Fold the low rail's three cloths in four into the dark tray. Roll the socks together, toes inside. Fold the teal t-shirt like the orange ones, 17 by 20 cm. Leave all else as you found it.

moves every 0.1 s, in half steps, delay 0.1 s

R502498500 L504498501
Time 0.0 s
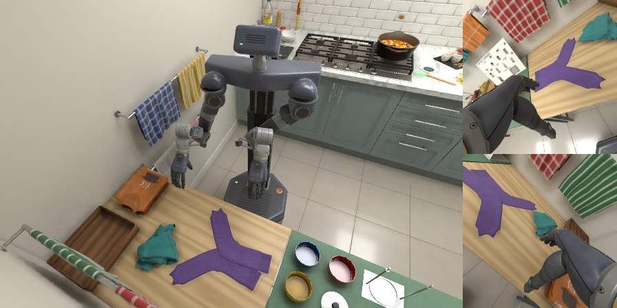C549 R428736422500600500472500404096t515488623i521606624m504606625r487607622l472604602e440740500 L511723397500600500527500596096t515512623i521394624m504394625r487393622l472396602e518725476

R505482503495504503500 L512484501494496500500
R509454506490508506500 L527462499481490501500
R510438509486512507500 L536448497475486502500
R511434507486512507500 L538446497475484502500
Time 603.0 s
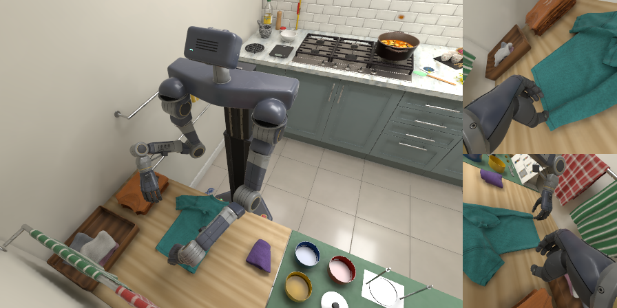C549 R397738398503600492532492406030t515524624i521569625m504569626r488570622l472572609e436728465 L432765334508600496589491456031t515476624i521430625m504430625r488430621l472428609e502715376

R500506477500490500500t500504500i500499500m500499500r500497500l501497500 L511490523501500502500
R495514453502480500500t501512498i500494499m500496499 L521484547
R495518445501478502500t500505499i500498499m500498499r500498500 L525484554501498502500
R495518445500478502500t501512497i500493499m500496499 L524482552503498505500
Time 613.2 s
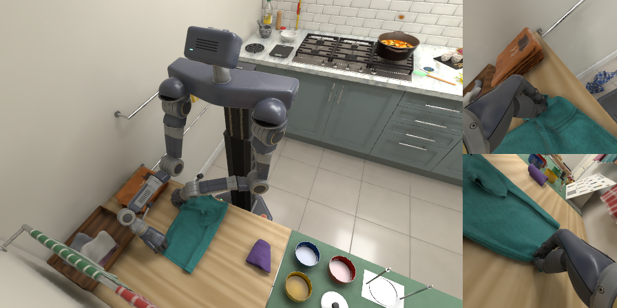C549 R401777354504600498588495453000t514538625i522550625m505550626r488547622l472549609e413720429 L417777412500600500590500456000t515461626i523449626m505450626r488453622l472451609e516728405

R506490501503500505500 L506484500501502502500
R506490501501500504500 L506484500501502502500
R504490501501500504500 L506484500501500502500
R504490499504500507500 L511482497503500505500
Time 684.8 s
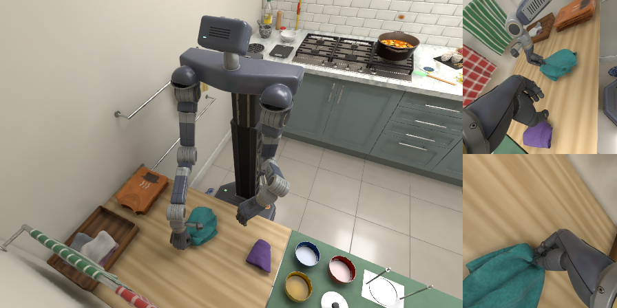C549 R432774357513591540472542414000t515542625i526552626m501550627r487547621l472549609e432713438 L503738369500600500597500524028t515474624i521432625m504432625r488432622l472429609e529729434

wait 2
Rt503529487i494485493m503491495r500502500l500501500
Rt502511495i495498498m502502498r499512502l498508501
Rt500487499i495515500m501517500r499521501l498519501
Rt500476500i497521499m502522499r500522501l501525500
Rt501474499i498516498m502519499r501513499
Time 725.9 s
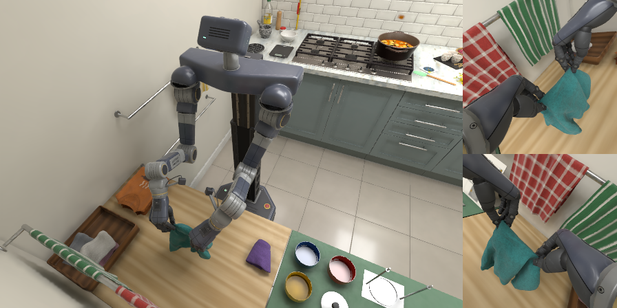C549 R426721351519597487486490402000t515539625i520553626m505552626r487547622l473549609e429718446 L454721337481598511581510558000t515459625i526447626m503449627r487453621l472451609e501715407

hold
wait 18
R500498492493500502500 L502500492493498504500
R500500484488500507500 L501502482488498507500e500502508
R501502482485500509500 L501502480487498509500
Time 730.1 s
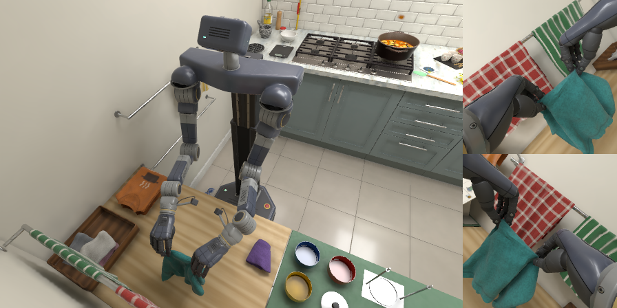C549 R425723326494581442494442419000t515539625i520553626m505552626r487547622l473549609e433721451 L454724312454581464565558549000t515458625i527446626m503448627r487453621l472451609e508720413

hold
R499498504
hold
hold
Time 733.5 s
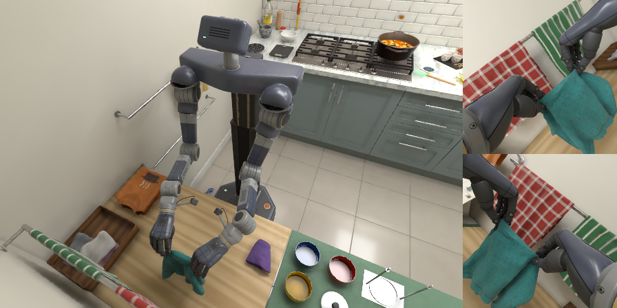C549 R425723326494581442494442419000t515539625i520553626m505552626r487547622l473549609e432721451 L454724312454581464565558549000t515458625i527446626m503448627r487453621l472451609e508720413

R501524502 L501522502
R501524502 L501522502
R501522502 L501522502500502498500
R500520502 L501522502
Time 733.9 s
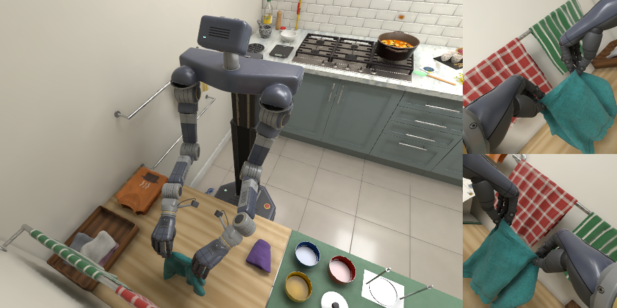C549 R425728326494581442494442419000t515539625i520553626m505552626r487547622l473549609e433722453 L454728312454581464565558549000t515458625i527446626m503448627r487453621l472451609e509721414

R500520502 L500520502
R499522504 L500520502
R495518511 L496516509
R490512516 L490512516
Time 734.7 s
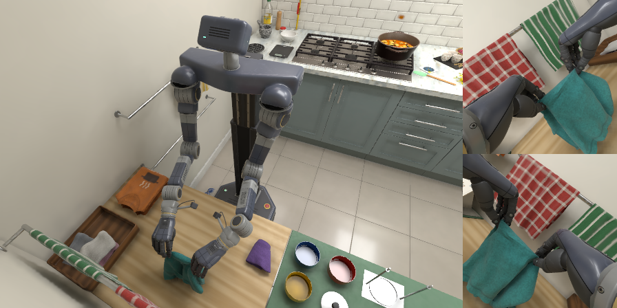C549 R422736330494581442494442419000t515539625i520553626m505552626r487547622l473549609e432724457 L451737315455582465566557548000t515458625i527446626m503448627r487453621l472451609e510722418

R487510517 L487510519
R487510517 L487510517
R485510517 L485510517
R485510519 L487510517
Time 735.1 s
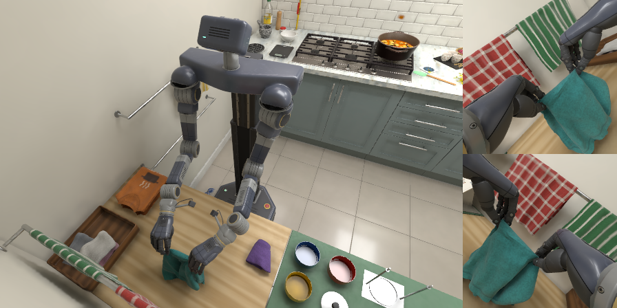C549 R419739333494581442494442419000t515539625i520553626m505552626r487547622l473549609e431725461 L447739319455582465566557548000t515458625i527446626m503448627r487453621l472451609e511723420

R495512521502500500500 L495512519
R503512521 L503512521
R505512522 L504512524
R504514524 L504512524
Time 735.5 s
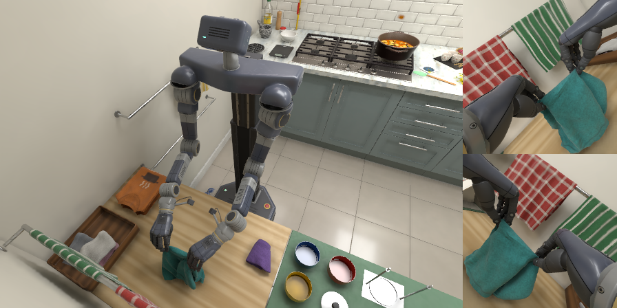C549 R417742337494582443494442418000t515539625i520553626m505552626r487547622l473549609e431726464 L446742323455582465566557548000t515458625i527446626m503448627r487453621l472451609e513725423

R505514522 L505514522
R503514521500500498500 L505514522
R503512521 L503512521
R504514524 L502514523502500499500
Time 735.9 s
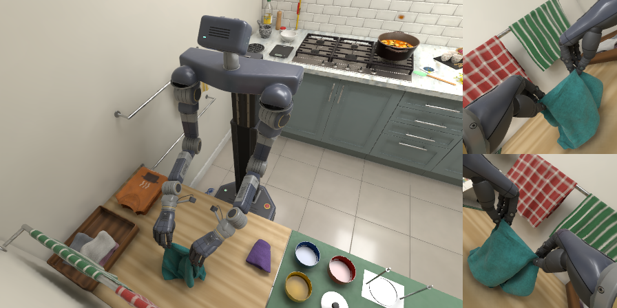C549 R418745342495582443494443418000t515539625i520553626m505552626r487547622l473549609e432727469 L447745328455582464566558548000t515458625i527446626m503448627r487453621l472451609e517726427

R505514522 L504514524
R505514522 L505514522
R505512522502500500500 L505514522
R504514524 L504514524
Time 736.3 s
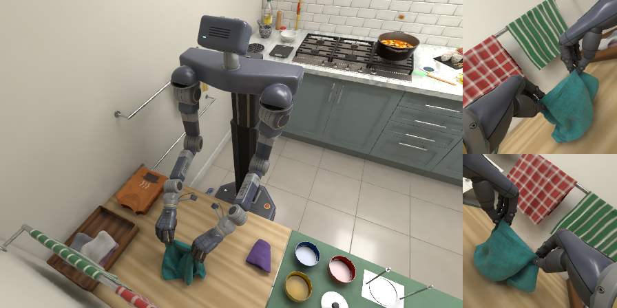C549 R419749346495582443494443418000t515539625i520553626m505552626r487547622l473549609e434728474 L447749332455582465566557549000t515458625i527446626m503448627r487453621l472451609e521727431

R502514523 L502512523
R505514522 L503512521
R507512522500500498500 L507514522502500499500
R509514523502500499500 L509514521
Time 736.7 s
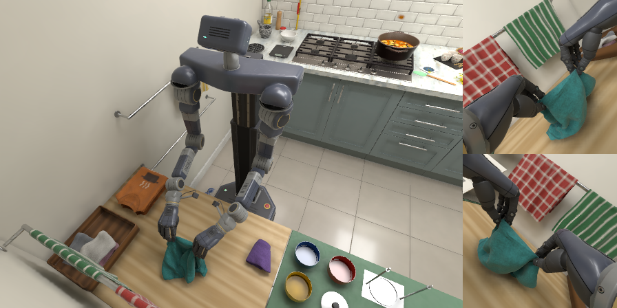C549 R419752351495583444494444418000t515539625i520553626m505552626r487547622l473549609e435728478 L448752337455582465566557549000t515458625i527446626m503448627r487453621l472451609e525728434

R509514521 L511514521
R509514521502500499500 L509514523502500499500
R509512521 L509514523
R509514523502500499500 L509512521502500499500
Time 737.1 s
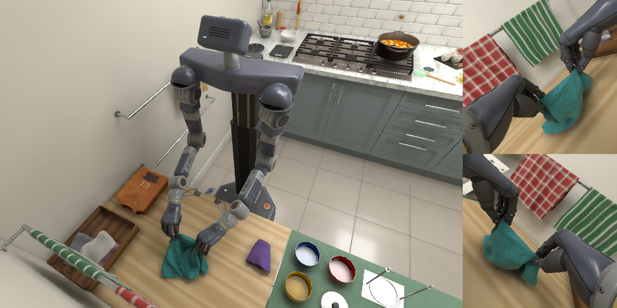C549 R421755356496584445493445417000t515539625i520553626m505552626r487547622l473549609e437729482 L450756342456584467567555550000t515458625i527446626m503448627r487453621l472451609e529728437

R509514523 L509514521
R509514523502500499500 L509514523502500500500
R509512521 L511514523502500499500
R509514521502500499500 L509512521502500499500
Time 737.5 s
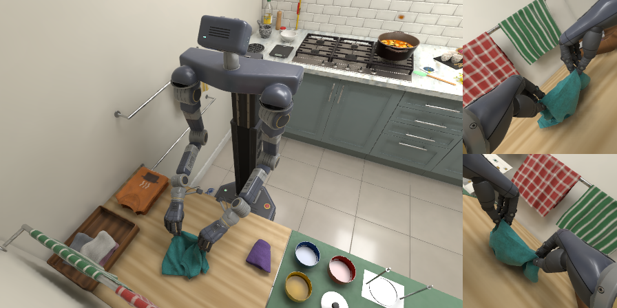C549 R423759361497584447493446416000t515539625i520553626m505552626r487547622l473549609e440728486 L452759346457584468567554551000t515458625i527446626m503448627r487453621l472451609e533729439

R509514521 L509514521502502499500
R509514523502500499500 L509514523
R509514523502500499500 L509514523502500499500
R509514523502500499500 L509512521
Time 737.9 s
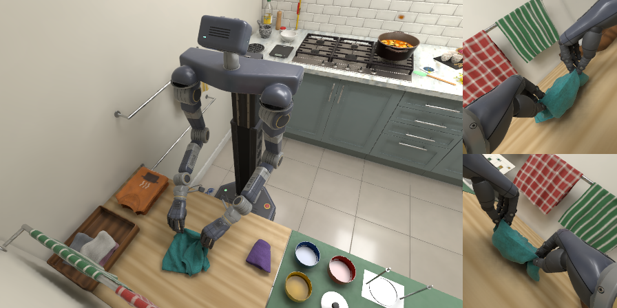C549 R425762365497585448492448415000t515539625i520553626m505552626r487547622l473549609e442728490 L454762351458585470568552552000t515458625i527446626m503448627r487453621l472451609e538728442

R509512521502500499500 L511512521502500499500
R511510521502500499500 L511512521504500499500
R511510521504500499500 L509512521505500497500
R509512521505500497500 L509510521
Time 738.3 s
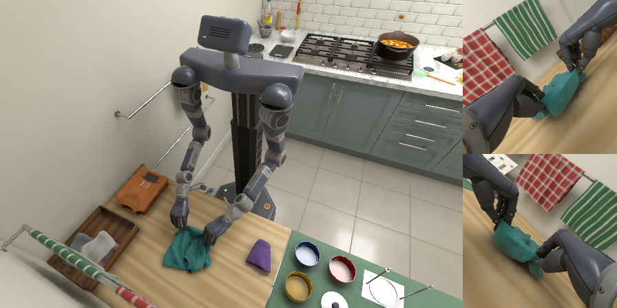C549 R427765370498586450491450414000t515539625i520553626m505552626r487547622l473549609e444728494 L456765355459587472568550553000t515458625i527446626m503448627r487453621l472451609e542728444

R509512521503500497500 L511510521502500499500
R512510519503500497500 L511510521505500497500
R511510521504500499500 L509512521505500497500
R509510521504500499500 L509512521504500499500e520496501
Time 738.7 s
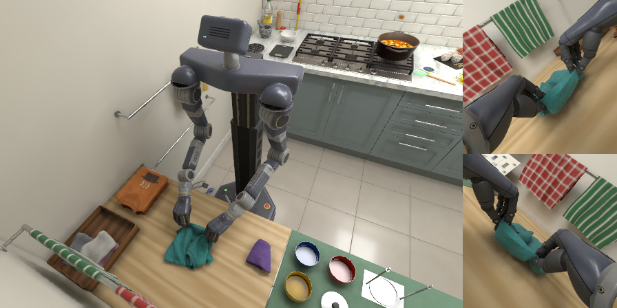C549 R429768374500588452490453412000t515539625i520553626m505552626r487547622l473549609e445727497 L458768360461588474569547555000t515458625i527446626m503448627r487453621l472451609e546727445

R509512521505500497500 L511512521504500499500
R510512519 L510510519503500497500
R505506512 L507504512
hold
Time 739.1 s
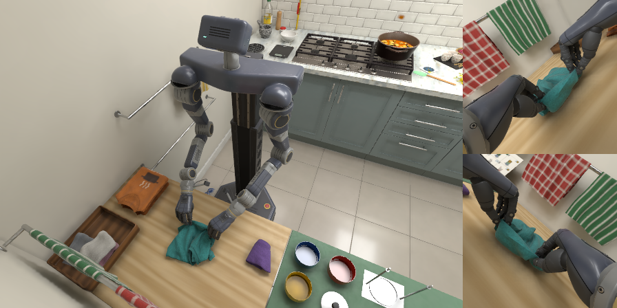C549 R431771379501589455490456411000t515539625i520553626m505552626r487547622l473549609e447726500 L460771364462590477570544556000t515458625i527446626m503448627r487453621l472451609e550726446

L500500502
hold
hold
R501498502
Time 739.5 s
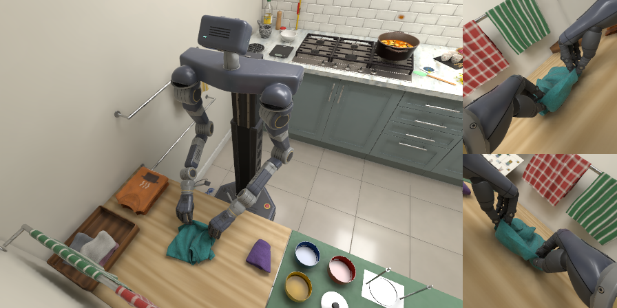C549 R431771379501589455490456411000t515539625i520553626m505552626r487547622l473549609e447726500 L460771365462590477570544556000t515458625i527446626m503448627r487453621l472451609e550726446

hold
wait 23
R501502504502500499500 L501502504502500500500
R502506507 L502506507
R504508507 L504508507
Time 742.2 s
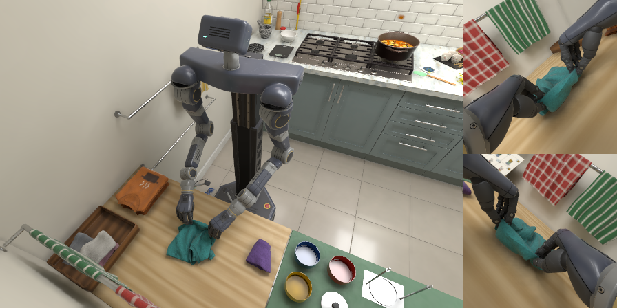C549 R431771379502590456490457411000t515539625i520553626m505552626r487547622l473549609e447726500 L460771365462590478570544557000t515458625i527446626m503448627r487453621l472451609e550726446

R506508508500498500500 L502508509502500500500
R504508507502498499500 L502508509
R502508507 L502508507
L503504505
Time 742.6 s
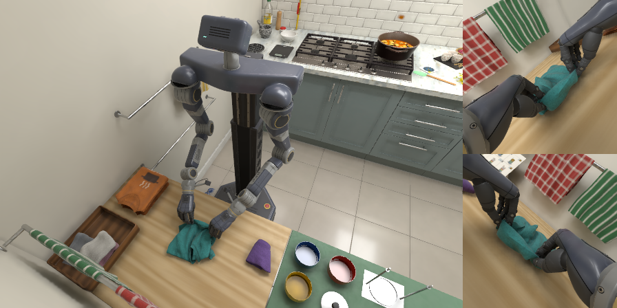C549 R432773381503590457490458410000t515539625i520553626m505552626r487547622l473549609e447726501 L461773367462590479570543557000t515458625i527446626m503448627r487453621l472451609e551726447

hold
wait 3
Rt503529486i500482492m499493496r500502500l499502500 Lt503473487i493515493m502509495r500498500l500499500
Rt502514494i501496498m499502499r499510501l498508501 Lt502489494i494504497m501499497r499492501l499495500
Rt501493498i502510499m499514500r499522502l499519501 Lt501510499i497490500m501489500r499480502l499484501
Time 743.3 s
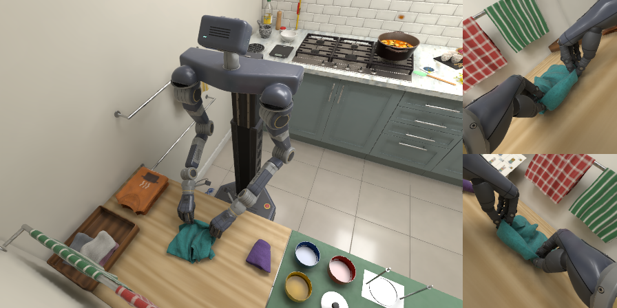C549 R432774381503590457490458410000t515539625i519553626m505551626r487547622l473549609e447726501 L461774367462590479570543557000t515458625i525446627m503448627r487453621l472451609e552726447

Rt501484500i502516500m500513500r500520500l500520500 Lt501519500i499488499m500486499r499480500l499482500
Rt500481500i501515499m500514500r501513499 Lt500521501i499487499m501486499r501485500l500487500
Rt500489500r501505498l501507499 Lt500512501i499489499m500487499r501494499l501493499
Rt500497500i500503500 Lt500504500i499493498m500490499l501495499
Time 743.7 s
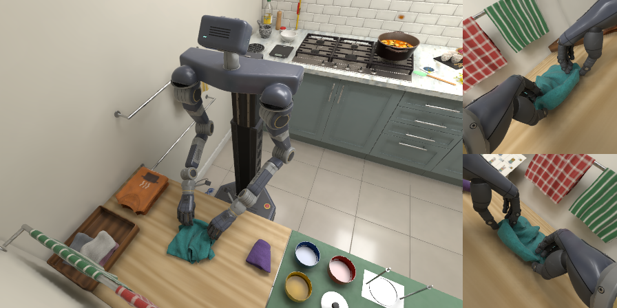C549 R432774381503590457490458410025t515526624i521567626m504566625r487569622l472570610e447726501 L461774367462590479570543557025t515473624i521432626m504434625r487431622l471433610e552726447

hold
Lt500499500i500501500m500500501
Li500503501m500504501
Li501504501
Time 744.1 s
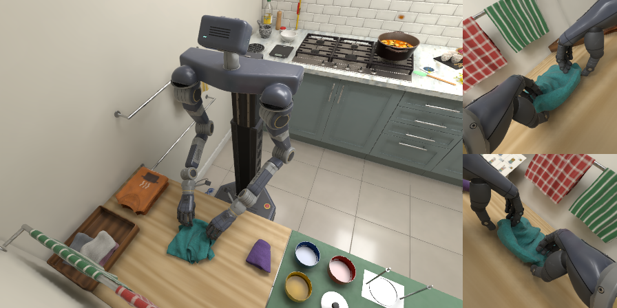C549 R432774381503590457490458410032t515523624i521570626m504570625r488570621l472573609e447726501 L461774367462590479570543557036t515477624i521427624m504426625r487430622l473428609e552726447

Lm500503500
hold
hold
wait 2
R504494507 L502494509502500499500
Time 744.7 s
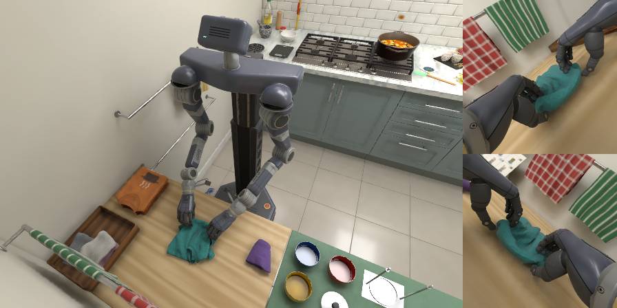C549 R432774381503590457490458410032t515523624i521570626m504570625r488571621l472573609e447726501 L461774367462590479570543557032t515476625i521430625m504430625r487430622l473428609e551726447

R507490514 L507490514
R508488517500502498500 L508488517500500498500
R508488517502502499500 L506488516500500498500
R505484514502500499500 L507484512505500497500
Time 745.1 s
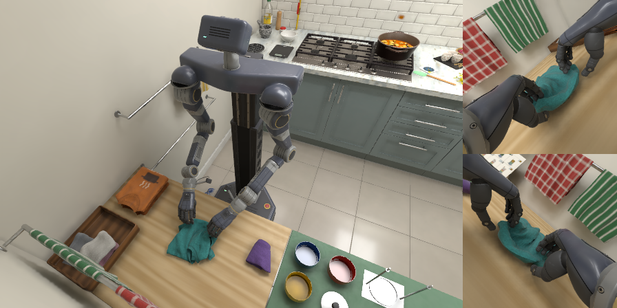C549 R434772384503591458489458410032t515523624i521570626m504570625r488571621l472573609e449725503 L462772369463591480570542558032t515476625i521430625m504430625r487430622l472428609e553725448

R501478511505500497500 L508478508505500497500
R499476510505500497500 L509474506505502497500
R498474510505500497500 L509474504505502497500
R498474510505500497500 L509474504505500497500
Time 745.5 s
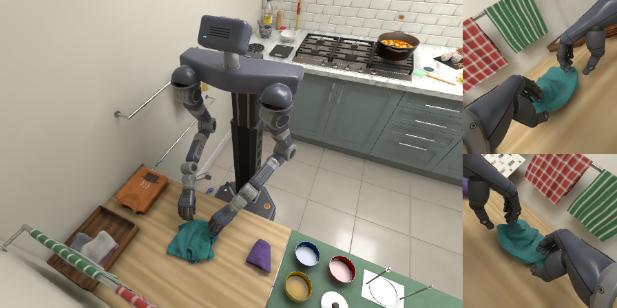C549 R434767386505592461489462408032t515523624i521570626m504570625r488571621l472573609e451724505 L464767371465592484572538559032t515476625i521430625m504430625r487430622l473428609e554724450

R497474512507500498500 L509474504505498497500
R485470509509502496500 L513468491508496494500
R470462503512504495500 L518462478510496492500
R463458501514506495500 L521460472511494490500
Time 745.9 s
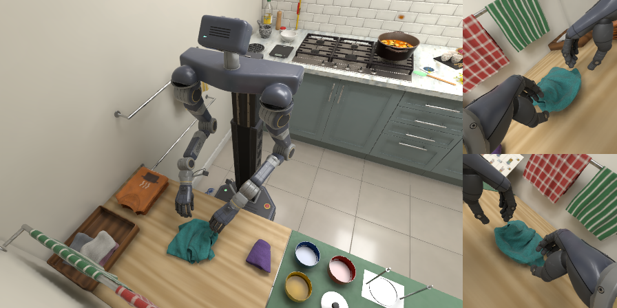C549 R432761388507594467486468406032t515523624i521570626m504570625r488571621l472573609e451724504 L467761370469594488572532562032t515476625i521430625m504430625r487430622l473428609e552725451

R463460501514506495500 L523460473511494490500
R463460501514506495500 L523460473513494491500
R464458503514508495500 L523460473511494490500
R464458503515508498500 L521458472511492490500
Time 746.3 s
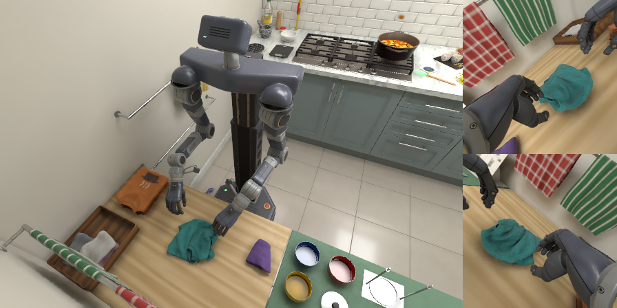C549 R423752388509597476481478404032t515523624i521570626m504570625r488571621l472573609e448727497 L472752364476597495571521568032t515476625i521430625m504430625r487430622l473428609e544727447

R467462502513506497500 L521462474511494490500
R479478503 L514476485
R493492502502500499500 L505492497502498499500
hold
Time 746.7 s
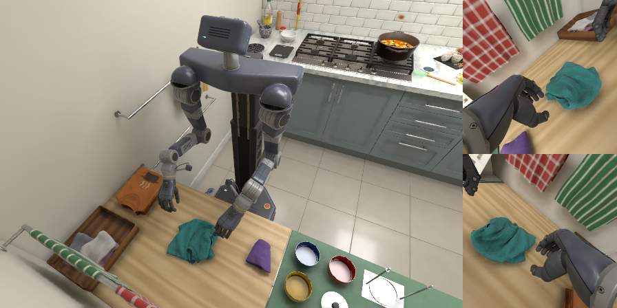C549 R417746388510598483477486404032t515523624i521570626m504570625r488571621l472573609e443728490 L476746359481598500569513571032t515476625i521430625m504430625r487430622l472428609e535728441

hold
hold
R502500500
R502500499
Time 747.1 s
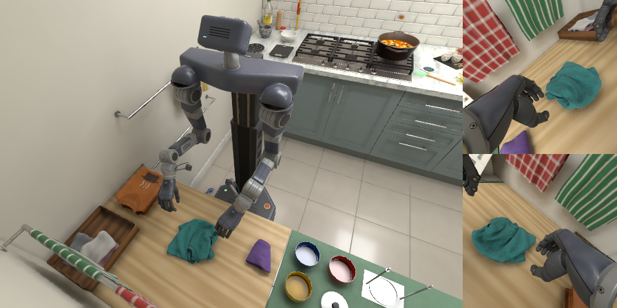C549 R417746389511598484477487404032t515523624i521570626m504570625r488571621l472573609e443728489 L476746360481598500568513572032t515476625i521430625m504430625r487430622l472428609e535728441

R502500499
R502500500
hold
hold
R502506476504502499500t500501500i500499500m500499500r500499500l500499500 L499500487502498499500
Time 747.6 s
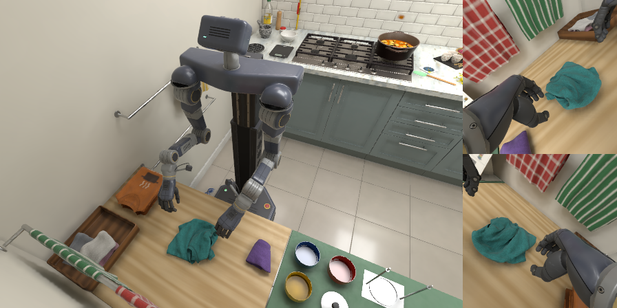C549 R418746388511598484477486404032t515523624i521570626m504570625r488571621l472573609e442728489 L476746360481598500569513572032t515476625i521430625m504430625r487430622l472428609e535728441

R502510451509502498500 L497502472505496497500
R500512442511502499500 L492504465505494497500
R500512444511502499500 L492504467505492497500
R502510445509500498500 L495502470505492497500
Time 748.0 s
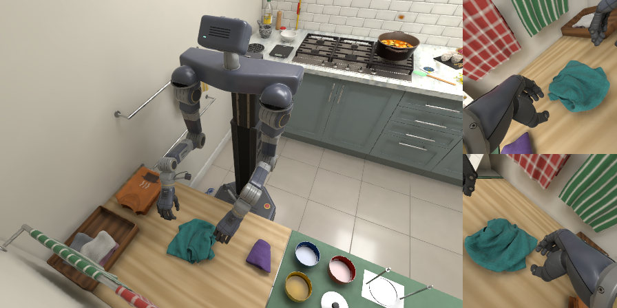C549 R418749378512599490475493403030t515524624i521569626m504569625r488570621l472572609e436728480 L474747353483598503566509574032t515476625i521430625m504430625r487430622l473428609e530728437

R503510447509500498500 L497502470505494497500
R503510447509502498500e461486441 L495502470507494496500
R502512445509502498500 L495502470507494496500
R500512444509502498500 L496502468505492497500
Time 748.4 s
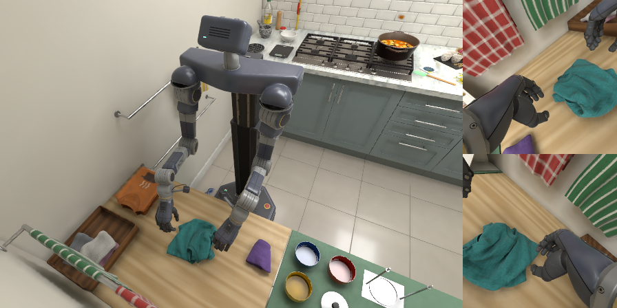C549 R418751366513599498475501403030t515524624i521569626m504569625r488570621l472572609e428726467 L474748346485599508562503578032t515476625i521430625m504430625r487430622l472428609e523728430

R504512445509502496500 L493504469505492497500
R503516455509502498500 L490506473505492497500
R501522463508504500500 L490508475507490496500
R502526468508504500500 L489508477507488496500
